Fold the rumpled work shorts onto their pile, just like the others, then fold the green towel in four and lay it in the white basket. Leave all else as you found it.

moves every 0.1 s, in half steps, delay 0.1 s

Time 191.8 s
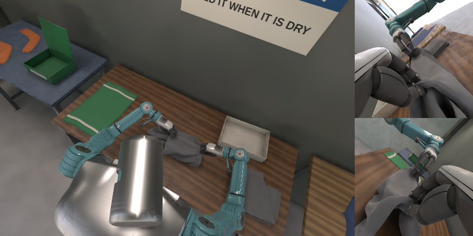C554 R560751368465591520421459546000t516546621i521557625m504553624e579726284 L514752394537591482418541540000t518455622i522442626m504443626e425727371

R518512462 L519510460
R518512462 L518512462
R518512464 L518512464
R518510464 L518510464
R518512462 L518510462
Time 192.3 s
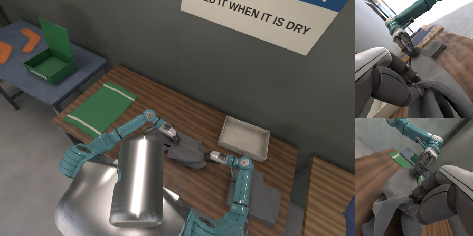C554 R565755358465591520421459546000t516547621i521557625m504553624e581728275 L518755384537591482418541540000t518455622i522442626m504443626e425731366

R518512462 L518510462
R518512464 L516512463
R517514466 L517514466
R516514468498500499500 L516516468499500502500
R518516468499500497500 L516516468
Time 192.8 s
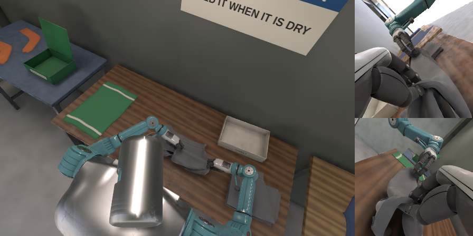C554 R569758349465591520421459546000t516547621i521557625m504553624e582728266 L523758375536591482418541540000t518455622i522442626m504443626e426734362

R515516470499500497500 L515516470501500503500
R515516470 L515516470
R515516470498500499500 L517516470
R517518470 L516516468
R517518470499500497500 L515516470501500503500
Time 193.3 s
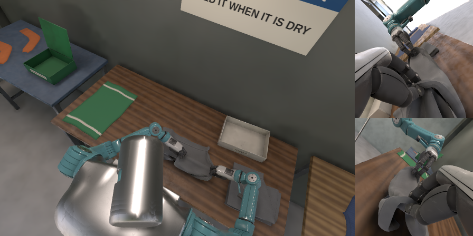C554 R574762341466592520421461546000t516547621i521557625m504553624e583728260 L527762367535592482417539541000t518455622i522442626m504443626e428737358

R517516470499500497500 L515516470
R514514471 L514514471
R510510481498500499500 L510508482
hold
L500500500
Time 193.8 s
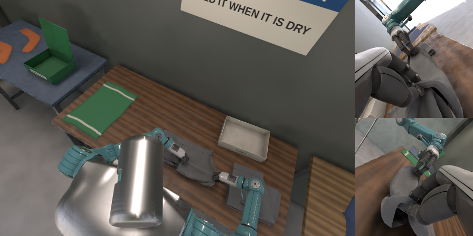C554 R577766334467593519420462547000t516547621i521557625m504553624e583727255 L531766361534593483417538541000t518455622i522442626m504443626e430738355

L500500500
hold
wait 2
R493514497
R485532494
R482540492
